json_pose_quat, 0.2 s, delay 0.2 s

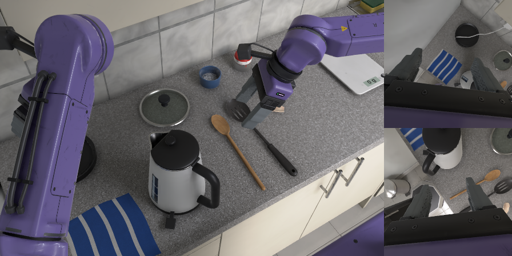R 471 -28 322, 18 40 -90, 91 -42 0, 66. L 528 360 486, 44 30 -85, 49 -87 -5, 94. Camera 31 367 992, 53 -31 -79, -50 -87 0
{"right": {"position": [0.471, -0.028, 0.322], "rotation": [0.123, -0.820, -0.525, -0.190], "gripper": 0.066}, "left": {"position": [0.528, 0.360, 0.486], "rotation": [0.093, -0.931, -0.240, -0.258], "gripper": 0.094}}

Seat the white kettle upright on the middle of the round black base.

{"left": {"position": [0.558, 0.356, 0.375], "rotation": [0.448, -0.833, -0.064, -0.317]}}
